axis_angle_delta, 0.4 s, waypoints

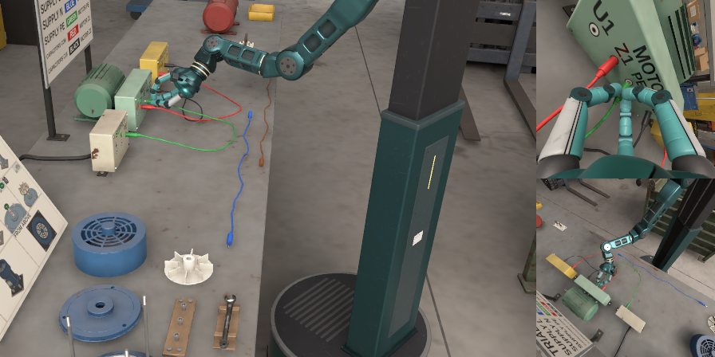R 627 294 61, 65 55 -53, 76 -50 42, 5, tips 0 -15 151, 2 1 146, -12 7 152. Base. Camera -839 1387 815, 58 -65 -49, -72 -69 5

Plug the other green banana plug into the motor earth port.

position: 0.2 0.2 0.0; rotation: 0.29 -0.96 -0.03 0.6; gripper: 1.0; thumb: 0.0 -0.3 0.0; index: 0.3 0.2 0.1; middle: -0.2 0.1 0.0
